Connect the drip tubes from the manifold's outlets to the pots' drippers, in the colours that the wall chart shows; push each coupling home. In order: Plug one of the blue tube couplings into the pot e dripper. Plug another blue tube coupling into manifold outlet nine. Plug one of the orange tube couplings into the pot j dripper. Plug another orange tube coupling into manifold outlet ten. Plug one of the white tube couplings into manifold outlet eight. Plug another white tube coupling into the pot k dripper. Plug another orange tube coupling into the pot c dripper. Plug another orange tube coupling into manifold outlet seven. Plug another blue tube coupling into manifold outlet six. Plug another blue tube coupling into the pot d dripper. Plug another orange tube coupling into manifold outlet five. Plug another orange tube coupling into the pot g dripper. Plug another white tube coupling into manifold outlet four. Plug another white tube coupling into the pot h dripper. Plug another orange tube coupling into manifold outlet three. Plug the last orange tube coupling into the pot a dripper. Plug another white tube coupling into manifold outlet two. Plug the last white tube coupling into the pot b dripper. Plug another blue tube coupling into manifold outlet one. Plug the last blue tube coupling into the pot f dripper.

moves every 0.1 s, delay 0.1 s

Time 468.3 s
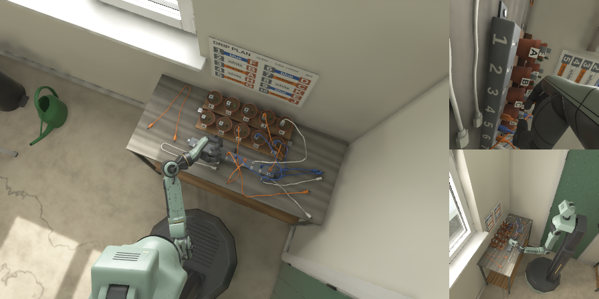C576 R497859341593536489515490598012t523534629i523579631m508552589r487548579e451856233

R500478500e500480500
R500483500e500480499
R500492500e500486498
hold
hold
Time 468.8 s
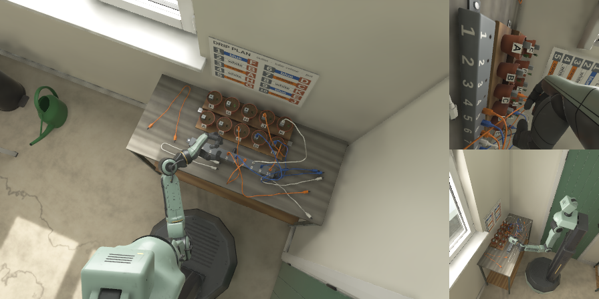C576 R497849341593536489515490598012t523534629i523579631m508552589r487548579e451845233

hold
hold
R504497499502502500500
R509495499505504501500
R514493499508507501500
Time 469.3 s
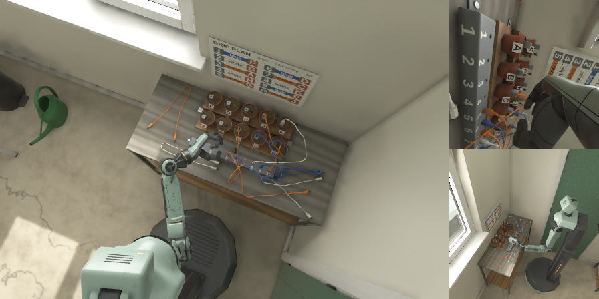C576 R498848340592537488517488598012t523534629i523579631m508552589r487548579e451846234

R517492498511509501500
R519491498512510502500
R522490497513510502500
R522491497513511502500
R523492497513511502500
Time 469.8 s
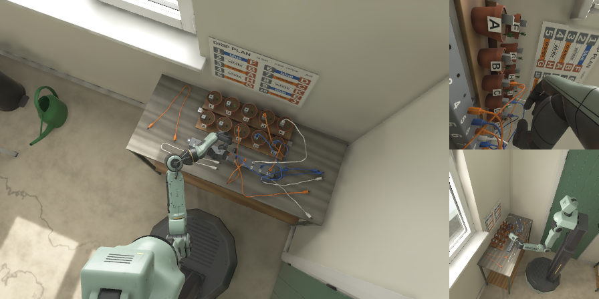C576 R507844339588543482533470590012t523534629i523579631m508552589r487548579e452845237

R523492498513511501500
R523492497514511501500
R522494497514511502500
R523494496513511502500
R523495496513511502500
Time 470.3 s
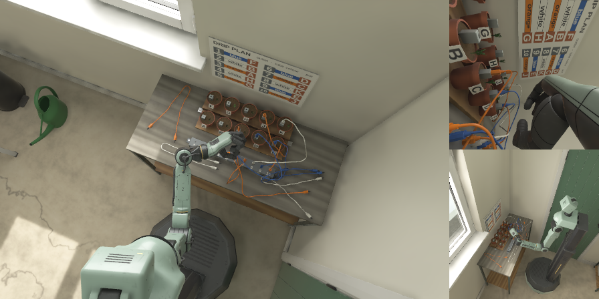C576 R520840337582552476552451570012t523534629i523579631m508552589r487548579e453845244

R522496497513511502500
R522496496513512501500
R522497496514511501500
R522498495514511501500
R522499494513511501500
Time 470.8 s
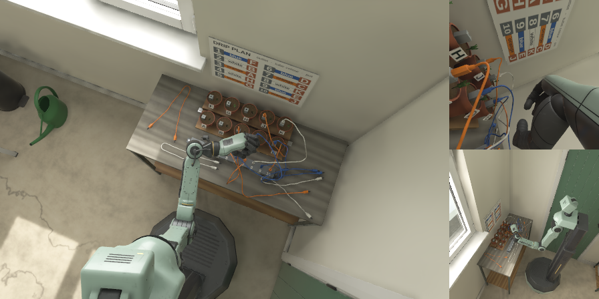C576 R532839335574562474566438542012t523534629i523579631m508552589r487548579e455843252

R521500494513511502500
R521500495513511502500
R521501493513512501500
R521502493513512500500
R521503492513511501500
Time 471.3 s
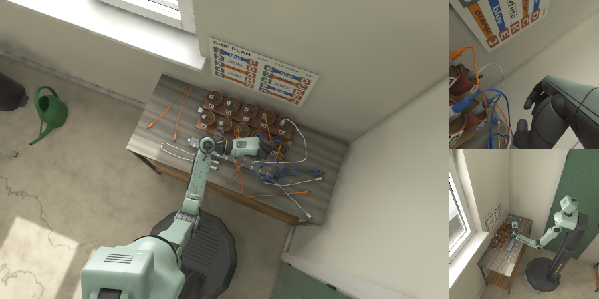C576 R544839331566570475574433509012t523534629i523579631m508552589r487548579e460841259

R521503491513511501500
R520504491513512501500
R519505491513512501500
R519506489512512501500
R519506488512513501500
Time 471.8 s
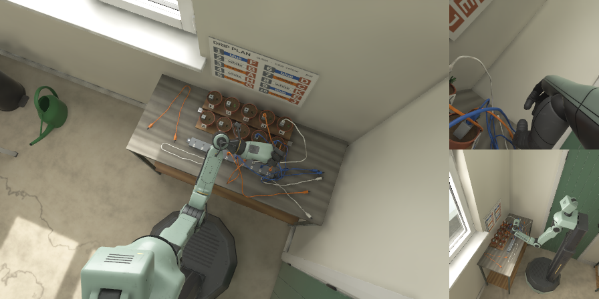C576 R555842327560577480574437476012t523534629i523579631m508552589r487548579e465839264

R519507488512513501500
R518508487512512501500
R517509486512512502500
R517510485512513502500
R517511484511514502500
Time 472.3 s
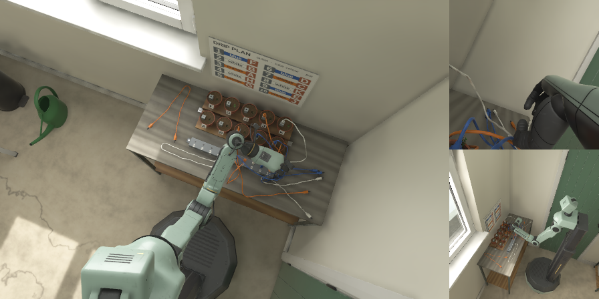C576 R565847320554583485565448445012t523534629i523579631m508552589r487548579e472836268

R517511484511513502500
R516512484511513503500
R515513483511514503500
R514514482511514503500
R514514482511513503500
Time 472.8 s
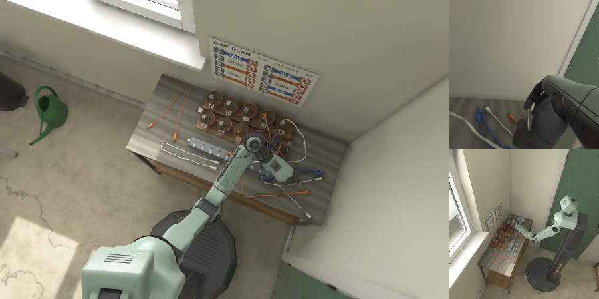C576 R574854311547588491549465420012t523534629i523579631m508552589r487548579e480834270

R514515482510513503500
R513516481510514503500
R513516482510514503500
R512516483510513503500
R510516484509511503500
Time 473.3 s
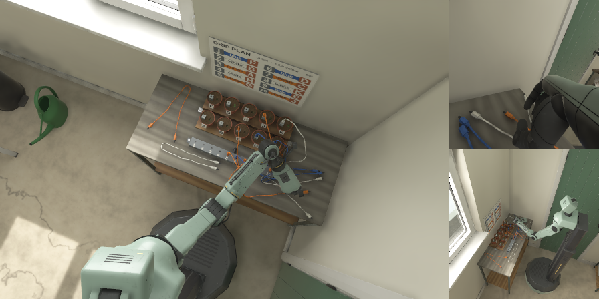C576 R581863301541591498527486405012t523534629i523579631m508552589r487548579e488831269

R508514486508510502500
R506510490506508501500
R505507493504505501500
hold
hold
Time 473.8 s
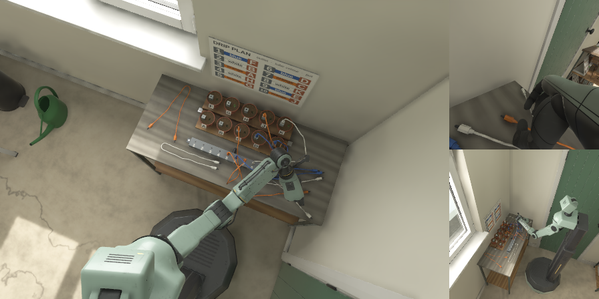C576 R586870295538593504510500401012t523534629i523579631m508552589r487548579e493830267

hold
hold
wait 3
R505505501
R510511501500499500500
R514516501500498501500
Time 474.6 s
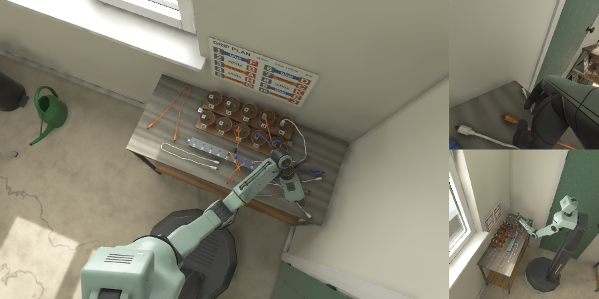C576 R587871295538593504511500401012t523534629i523579631m508552589r487548579e494829267

R515518502
R509517502
R503516500
R500512500
R500509500
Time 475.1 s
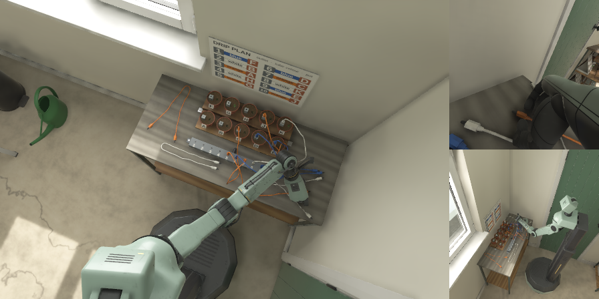C576 R592880295537593504512500401012t523534629i523579631m508552589r487548579e497827268

R500505500
R500505500500499500500
Rt499503500i500497500
Rt499504501i500496501
Ri500496501
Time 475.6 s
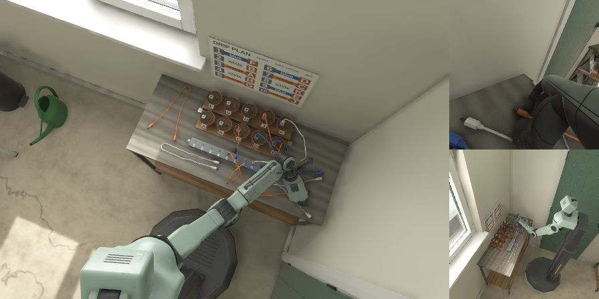C576 R592881296537593505513500401011t523535628i524578630m508552589r487548579e497827268

Ri500496501
Ri500495500
Rt499502500i500495500
Rt499502500i500495500
Rt499503500i500495500
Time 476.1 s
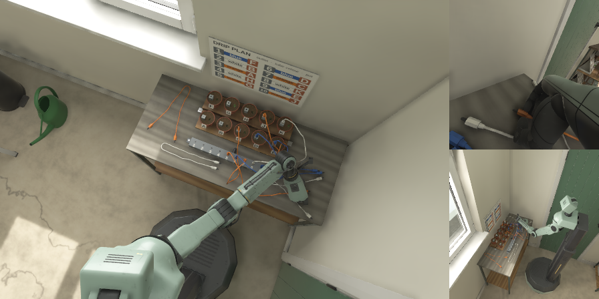C576 R592881296537593505513500401004t523538628i524571630m508552589r487548579e497827268

hold
Rt499499500i500499500
Rt500503499i501496498m500500499r500500499
Rt500507498i501493497m500499496r500500496
Rt501509497i502491496
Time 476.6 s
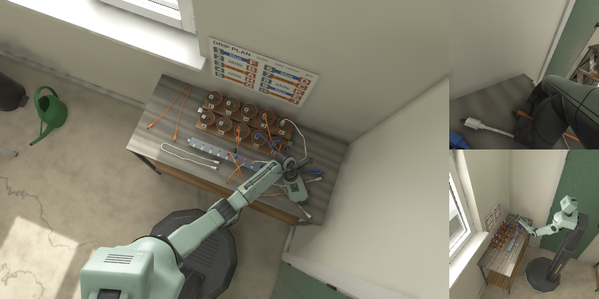C576 R592882295537593505513500401002t523539628i525568630m508552589r487548579e497827268

Rt500509497m500500496r500500496
R499501499t500509497m500500496r500500497
R499495499m500500496r500500497
R500487499t500509497i501492496m500500496r500501497
R500478500t500507498i500494497m500500496r500501497
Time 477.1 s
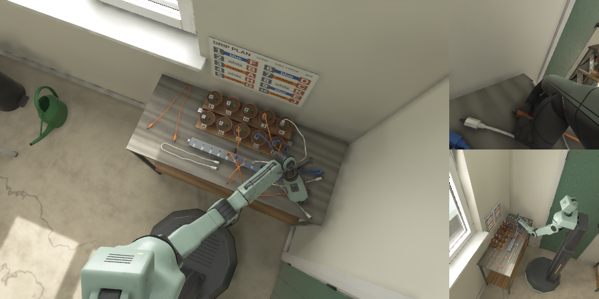C576 R592881295537593505513500401000t522541628i526567630m508552583r487548573e497827268

R500476500t501504499i500496499m500500496r500501497
R500480500m500501497r500501497
R500488500t501506498i501494497m500501498
R500495500t501504498i501495497m500502498r500501498
Rr500502499
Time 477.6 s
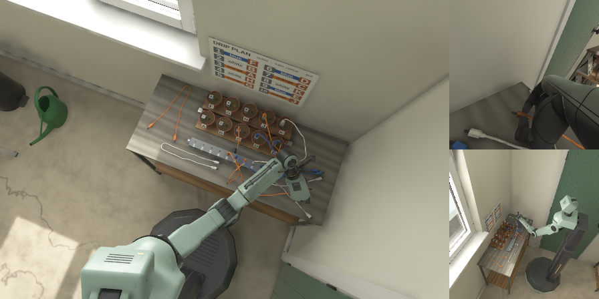C576 R592871295537593505513500401000t522541628i525567631m508553577r487550569e497827268

hold
Ri501496498
R499495501499499499500
R498486504498497498500
R496475506496494496500
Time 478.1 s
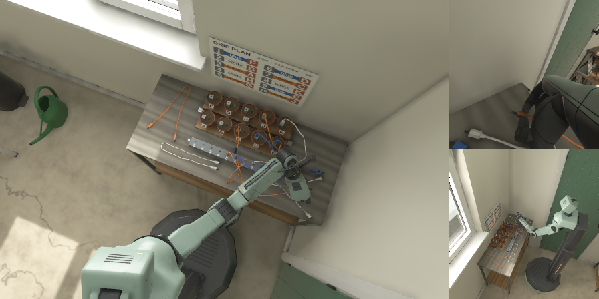C576 R592869296537593505514499401001t522540628i525567631m508554576r487552568e497827268

R495464509494492494500
R494457510492490493500t500505498i500495497
R493453511491489493500t500506498
R492451512491488493500t500507498i501493497
R492449513491488492500t501508497i502493496
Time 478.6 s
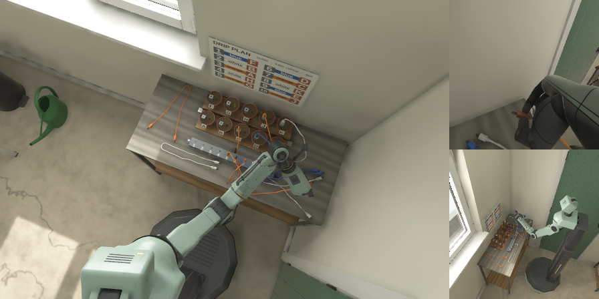C576 R590849300546589501529486405001t522540628i525567631m508554576r487552568e491829270

R492449512491488492500t501509496i501492495
R492450512491488492500i502491495
R491450513491488492500
R490450513491487492500
R489450514490487492500
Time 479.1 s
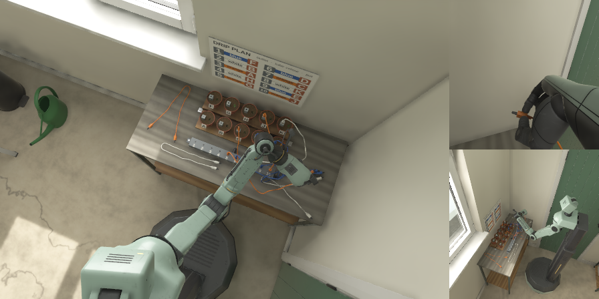C576 R585820307559581499546466418000t522541628i525567630m508554576r487552568e487830273

R487452515490487492500
R485454516490487492500
R483457518490487492500
R479462521489487492500
R476467523489488492500
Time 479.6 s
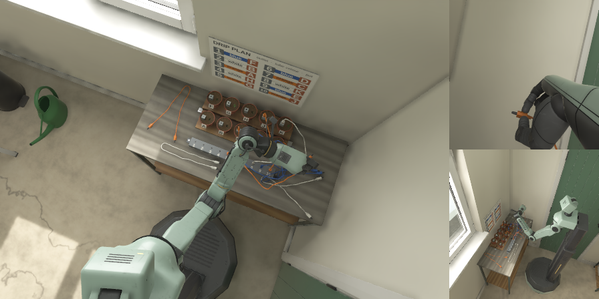C576 R578794316569572501558445440000t522541628i526566630m508554576r487552568e483829277

R472473527489488492500
R468479530489487492500
R466486531489487493500
R465492532488487493500
R464498533488488494500
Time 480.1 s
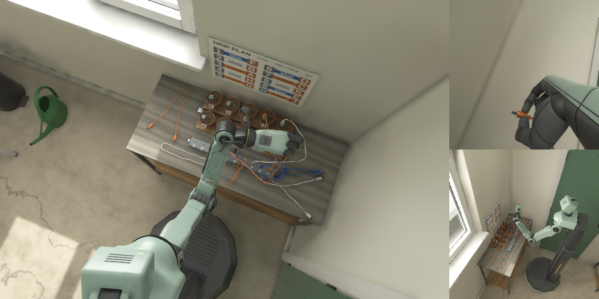C576 R560779333579561504560425471000t522541628i526566630m508554576r487552568e472831280

R464503533488488494500
R465508533487488495500
R467512531486489495500
R469516530486489496500
R471519528486489496500
